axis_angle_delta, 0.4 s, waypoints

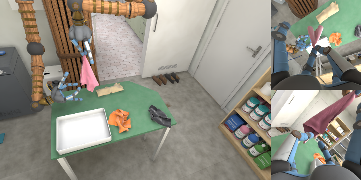R 496 -41 1045, -27 95 17, 96 27 1, 29, tips 0 -25 179, 146 0 157, 0 24 179, -146 0 157. L 480 45 1313, 0 0 -100, -30 96 0, 0, tips 0 8 181, 115 0 177, 1 -6 182, -115 0 177. Base. Camera 1378 15 1860, -64 30 -70, 34 94 9

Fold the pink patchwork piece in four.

right position: -0.1 1.6 0.2; rotation: 0.42 -0.39 -0.82 0.1; gripper: 2.9; thumb: 0.0 0.0 0.0; index: 0.0 0.0 0.0; middle: 0.0 0.0 0.0; ring: 0.0 0.0 0.0
left position: 0.0 0.0 0.0; thumb: 0.0 -2.1 -1.3; index: 0.0 0.0 0.0; middle: -0.1 2.9 -1.7; ring: 0.0 0.0 0.0
